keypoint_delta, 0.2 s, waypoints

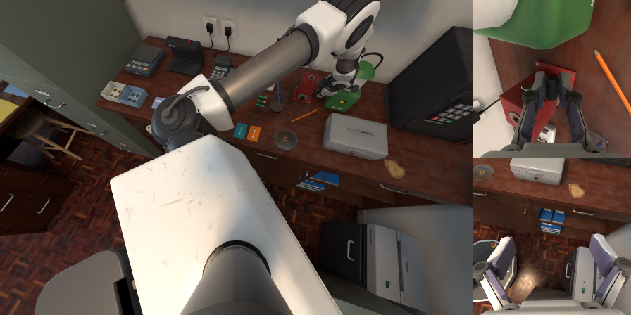R 553 386 -130, 11 63 77, 99 -7 -9, 96. L 420 616 587, 14 86 48, -25 50 -83, 17. Camera 707, 0 93 36, 100 0 0

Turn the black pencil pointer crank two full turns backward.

R500500500500500500500500500 L502528508502498504499502496
